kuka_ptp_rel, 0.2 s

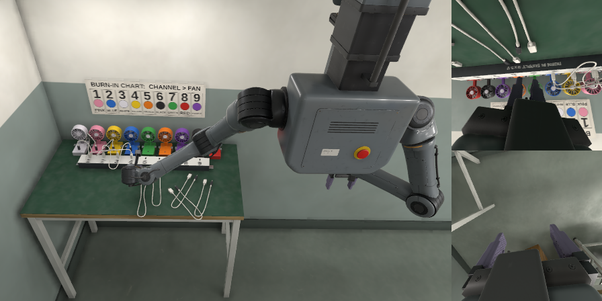R joints -25 26 -33 127 70 -97 -30, 219 -234 126, 0 0 -100, 0 -100 0, 94. L joints 37 18 122 57 -30 -85 71, 364 671 88, 80 -8 -59, 25 95 20, 20. Torso joints 598. Base. Camera -762 420 1133, 77 -9 -63, -7 -100 7

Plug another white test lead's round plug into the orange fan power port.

R: PTP_REL {A1 0.00, A2 -0.01, A3 -0.06, A4 0.00, A5 -0.01, A6 0.03, A7 0.05}
L: PTP_REL {A1 -1.89, A2 1.99, A3 3.00, A4 -5.72, A5 3.32, A6 0.65, A7 0.99}
